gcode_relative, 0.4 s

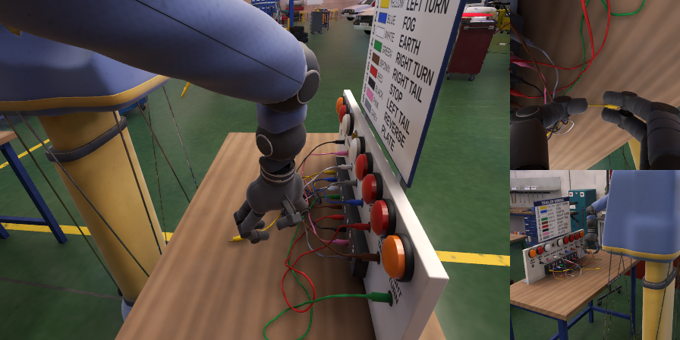R 566 -362 107, -11 22 -97, -89 -46 -1, 21, tips 0 -23 158, 15 21 160, -15 21 160. Base. Camera 624 -799 538, -16 83 -53, 99 16 -6

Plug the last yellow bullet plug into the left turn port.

G91 G1 X-30.6 Y18.1 Z-13.8 A-0.8 B-0.4 C31.5 S21.6
